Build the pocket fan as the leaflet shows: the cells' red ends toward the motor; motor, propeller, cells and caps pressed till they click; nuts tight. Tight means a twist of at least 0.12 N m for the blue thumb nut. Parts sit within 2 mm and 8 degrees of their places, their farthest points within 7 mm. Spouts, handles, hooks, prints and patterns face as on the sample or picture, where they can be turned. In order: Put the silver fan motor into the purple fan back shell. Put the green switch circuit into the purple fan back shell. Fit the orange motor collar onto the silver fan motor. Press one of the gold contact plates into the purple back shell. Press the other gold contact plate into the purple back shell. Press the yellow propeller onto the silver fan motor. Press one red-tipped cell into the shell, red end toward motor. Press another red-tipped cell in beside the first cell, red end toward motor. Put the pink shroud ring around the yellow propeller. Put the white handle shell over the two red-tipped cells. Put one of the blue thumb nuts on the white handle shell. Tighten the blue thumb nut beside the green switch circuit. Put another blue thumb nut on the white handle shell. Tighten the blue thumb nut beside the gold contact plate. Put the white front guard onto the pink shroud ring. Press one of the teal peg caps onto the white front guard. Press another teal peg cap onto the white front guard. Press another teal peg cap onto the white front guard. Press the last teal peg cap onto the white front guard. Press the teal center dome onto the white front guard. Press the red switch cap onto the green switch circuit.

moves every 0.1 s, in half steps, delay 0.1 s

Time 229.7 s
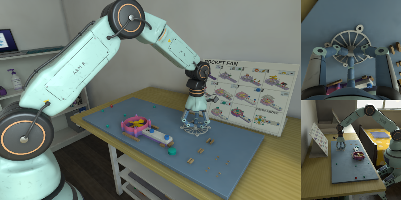C522 R544606425500600500468500405016t500484632i514507632m486508633e481497389

hold
R494478501
R482454501
R449444503500496500500
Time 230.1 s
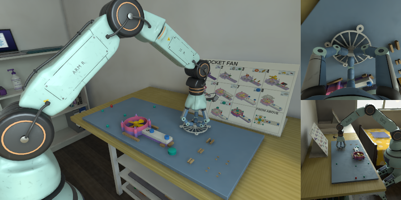C522 R543603425500600500468500405016t500484632i514508632m486508633e480496388

R415450504500494500500
R392462508500492500500
R383474508500492500500
R380482508500490500500
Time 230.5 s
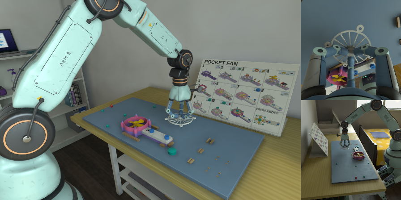C522 R527594426500600500472500404016t500484632i514508632m486508633e468484385

R382484507498490501500
R380484508499490503500
R383484508499490503500
R389488507501492502500
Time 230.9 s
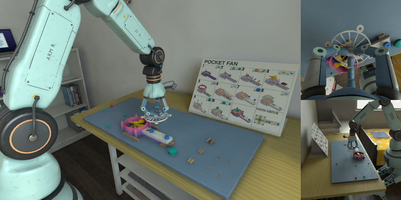C522 R498590428501600500480500402016t500484632i514508632m486508633e453474381

R404496505
R431506504499498503500m505496496
R461514504499498503500
R481514504
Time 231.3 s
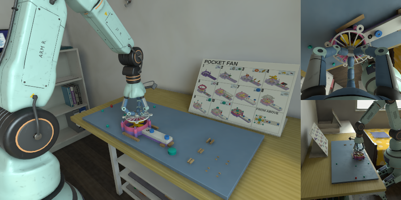C522 R480590429501600500483500401016t500484632i514508632m486508633e444469377

R494512501
R500508500
hold
hold
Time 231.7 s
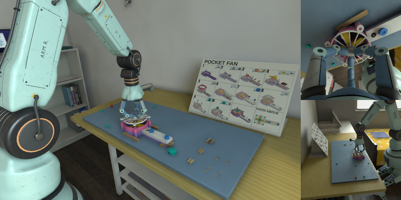C522 R478592430500600500483500401016t500484632i513508632m486508633e444469378

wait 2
R500502500501498502500
R499506498
R499508498
R500506500502500499500
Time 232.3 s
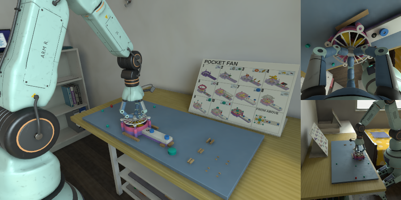C522 R478593430499600500484500401016t500484632i513508632m486508633e445470378

R502504499
R502504499
R500508500
R500508500
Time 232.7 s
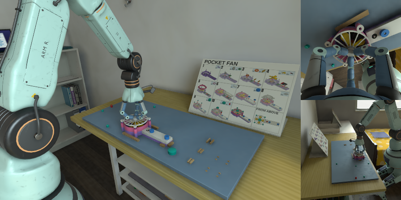C522 R478594429500600501484501401016t500484632i513508632m486508633e445470378

R500508500t500503499i496498497
R500508500
R500508500t500502499i497499498m504497497
R500506500
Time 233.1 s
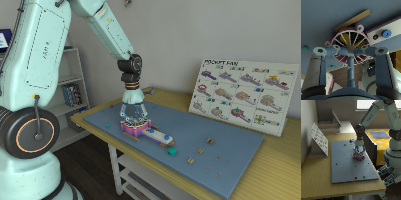C522 R478596429500600501484501401016t500484633i513507632m486507632e446471379

R500504500
Rt500503498i496498498m504497497
Rm505496497
Rt500504498i495498497
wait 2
Rt500502499i498499499m503498499
R499500498t500499500i500499500m501500500
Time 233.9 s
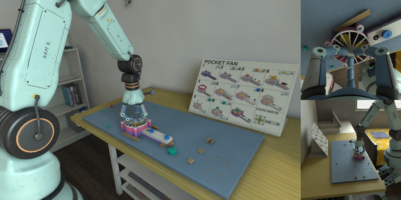C522 R478597430500600501484501401016t500484633i513507632m486507632e446471380

Rt500498500i502501500m498501500
Rt500495500i504502500m496502500
Rt500494500i506504500m494504500
hold
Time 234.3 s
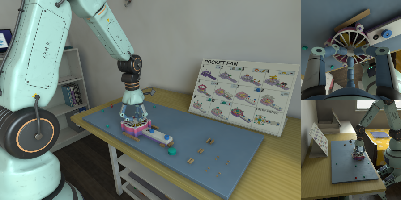C522 R478597429500600501484501401021t500480633i516508632m483508632e446471380

hold
R490484503500498500500t500502500i499500501m502500500
R474470507500492500500t500503500
R443478516500480500500
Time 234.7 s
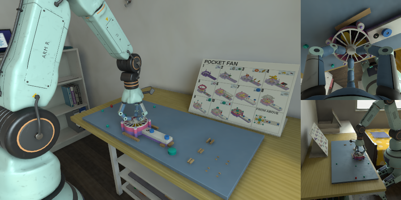C522 R477594430500600501486501401028t500478633i519511632m481511632e445470379

R414498523498466501500
R398514527500452500500
R397522526500448500500
R405526523500456500500
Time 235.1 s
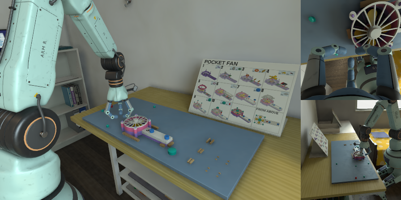C522 R458595435500600501514501401024t500480633i518510633m483510632e440469378

R422528521498466501500
R448526513498478501500
R472524507501488502500
R489518501
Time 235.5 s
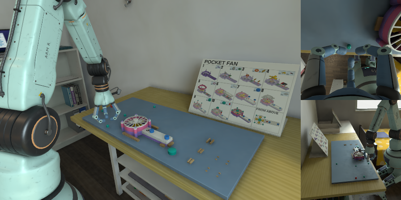C522 R444600439501600499536499407024t500480633i518510633m483510632e438470384

R497514502
hold
hold
hold
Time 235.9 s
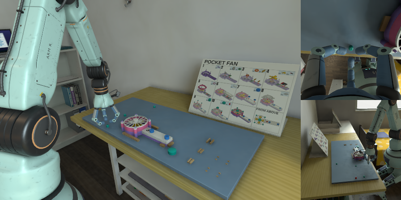C522 R443603439500600500537500407024t500480633i518510633m483510632e438472387

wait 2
R503510501
R503520501
R503520501
R502514499
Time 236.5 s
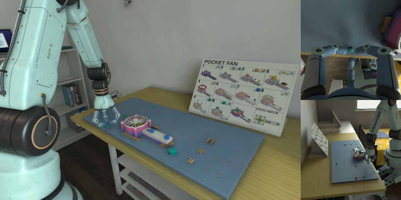C522 R443604439500600500537500407024t500480633i518510633m483510632e438473388

R500510500
R500508500
hold
hold
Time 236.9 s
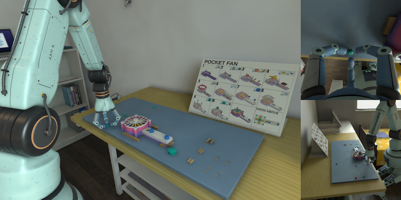C522 R443607439500600500537500407024t500480633i518510633m483510632e439474390

hold
Rt500504500i495497500m504497500
hold
Rt500504500
Rt500504500i495497500m504498500
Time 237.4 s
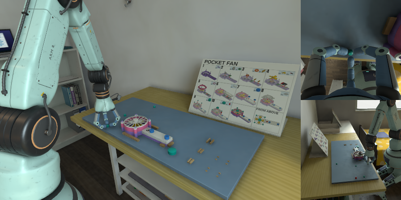C522 R444607439500600500537500407017t500483633i514508633m486508632e439474390

Rt500504500i495497500m504498500
Rt500504500i495497500m504498500
Rt500504500i495497499m504498500
Rt500500499i499499499m501500500
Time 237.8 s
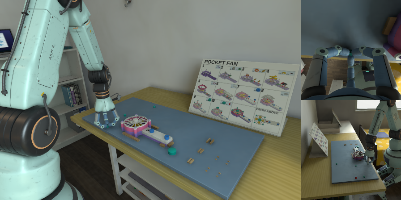C522 R444607439500600500537500407008t500487633i509505633m489506633e439474390

Rt500502498i496498497m504498497
Rt500503497i495497496m505497496
hold
Ri495497496m505496496
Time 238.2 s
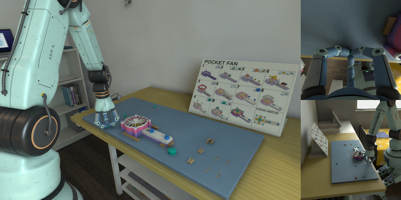C522 R444607439500600500537500407007t500487633i509505633m489506633e439474390

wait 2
R503476498500496500500i496498497m504497496
R511448491500490500500i495498497m505497496
R540436473500474500500t500503498i497499498m504497497
R572442453500456500500
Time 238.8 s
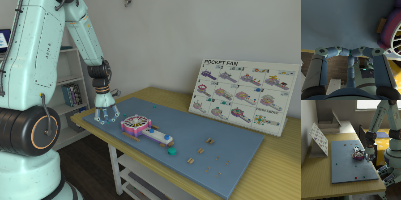C522 R445602438500600500540500408007t500487633i509505633m489506632e438471385

R592460439500444500500i497498498
R601480434499438498500
R601492434499440498500t500504498i496498497m505496496
R592496439499450498500
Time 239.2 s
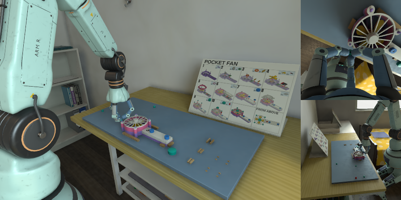C522 R465592424499600501576501435007t500487633i509505633m489506633e439466372

R569500452499466498500t500504497
R545504470499482498500
R523510485
R510512494t500503498i497498498m504497497
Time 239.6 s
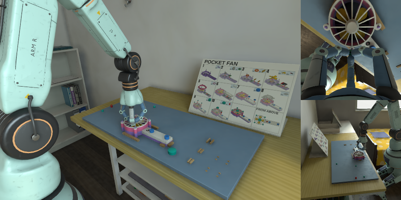C522 R478593415499600501588501453007t500487633i508505633m489506633e441466370

R503508498499500498500
hold
hold
hold
hold
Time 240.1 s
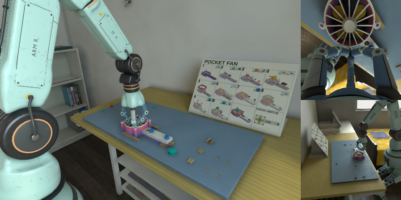C522 R479594415500600500588500453007t500487633i509505633m489506633e442467371

R498502501
hold
R498504501
R500504500i498499499
R500506500
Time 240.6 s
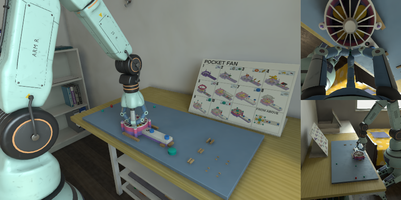C522 R479595415500600500588500453007t500487633i509505633m489506633e442467371

R500506500
R500506500
R500504500
hold
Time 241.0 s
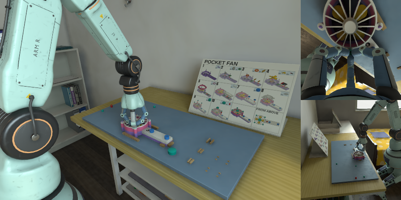C522 R479596415500600500588500453007t500487632i509505633m489505632e443467372

hold
hold
R500506500t500506496i492495494m508495494
R500512500t500510493i486492489m513492489
R500518500t500514490i481489484m518489483
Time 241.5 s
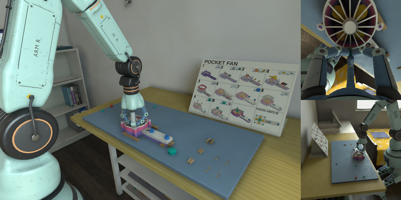C522 R479596415500600500588500453008t500487632i509505633m489505632e443467372

R500522500t500516488i480488481m521488480
R500530500t500518487i477487478m523488479
R500534500t500518486i476486476m524487478
R502532499i476486477
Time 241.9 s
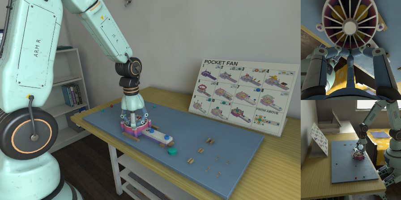C522 R479597415500600501588500453008t500487631i509505631m488506631e443468373

R502530499t500518488
R502520499
R500508500
R500504500
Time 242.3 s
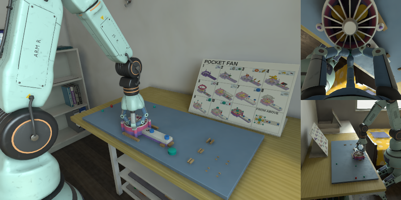C522 R479597415500600500588500453008t500487631i509505631m488505631e443468373

R502500499
hold
Rt500519485i476487475m524488476
R500502500
hold
Rt500515489i481489482m519490483
Rt500505497i493496495m507496495
Rt500499500i501500500m499500500
Rt500496500i503502500m497502500
Rt500494500i505503500m495503500
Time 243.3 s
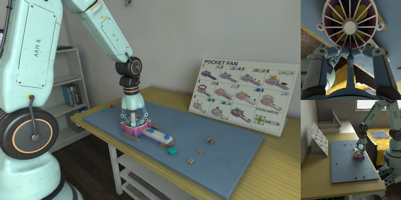C522 R479596415500600500588500453007t500487632i509505633m489505632e443467372

Rt500494500i508505500m495504500
Rt500497500
Ri503502500
hold
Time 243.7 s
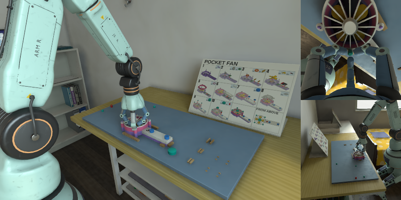C522 R479597415500600500588500453019t500481632i515508632m484508632e443468373

hold
R497482511t500499500i501501500m499501500
R491466528500498500500
R476476559500494500500
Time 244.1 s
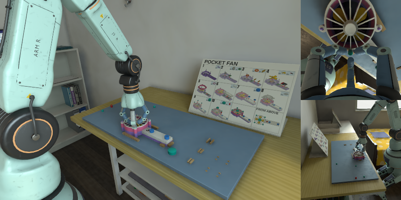C522 R478594417500600500588500453023t500480632i517510632m483509632e443467372

R466494590500492500500
R459508608500490500500
R458514613500488500500
R457518611501488502500
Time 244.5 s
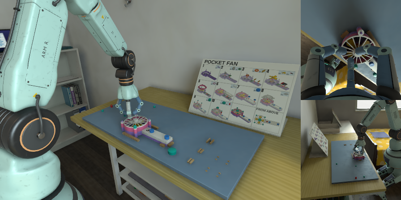C522 R471593436501600500591499459024t500480632i517510632m482510632e443470379

R459520608501488502500
R464522598501490502500
R467524588503492501500
R478524558503494501500
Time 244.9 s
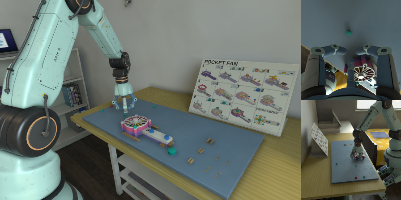C522 R463597459500600499594500466024t500480632i517510632m482510632e444478395

R486522533
R494520515
R498514505
R500508500
